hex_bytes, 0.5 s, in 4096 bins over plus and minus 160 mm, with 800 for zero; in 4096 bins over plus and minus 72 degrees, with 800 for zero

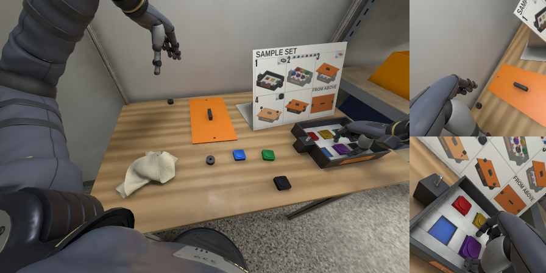R 501 392 301, 13 99 4, -19 -1 98, 28, tips 16 17 125, 15 76 125, 7 44 65, -10 41 58, -21 40 52. L -109 159 434, 0 100 0, -34 0 -94, 96, tips 15 12 123, 21 -106 124, 4 -106 125, -13 -107 122, -28 -104 102. Base. Head 20 49. Camera 425, 0 75 66, 100 0 0

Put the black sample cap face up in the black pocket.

86D7D35A07FF8017F2AFE7FA7E38007FF8238008007FF84D8028018267F87FD831800800800800800800000800800800800800800800800800800800800800800800800800800800800
